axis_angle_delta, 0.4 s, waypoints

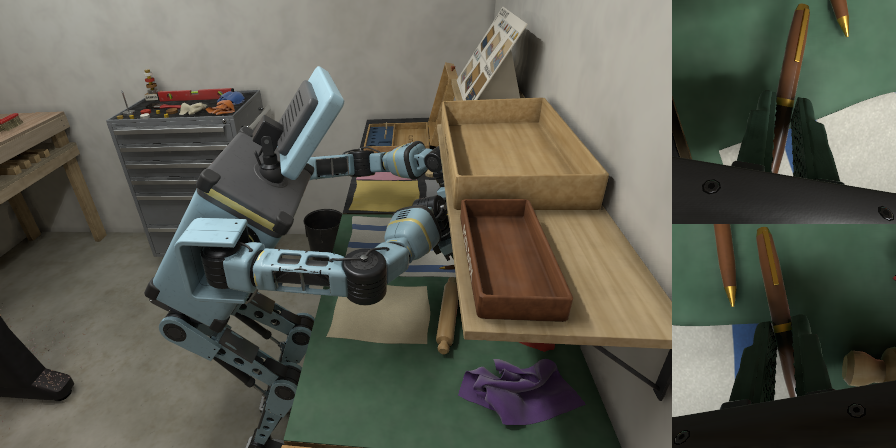R 663 -1 43, 45 6 -89, 15 -99 0, 13. L 697 267 47, 41 -20 -89, -46 -89 -1, 13. Base. Camera 511 -1073 833, -15 84 -52, 99 13 -8

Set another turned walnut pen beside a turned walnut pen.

right position: -10.3 -1.2 0.2; rotation: 0.01 0.01 1.00 21.7; gripper: 0.9
left position: -10.0 0.3 0.7; rotation: -0.02 0.04 -1.00 12.1; gripper: 0.9
base: 0.0 0.0 0.0
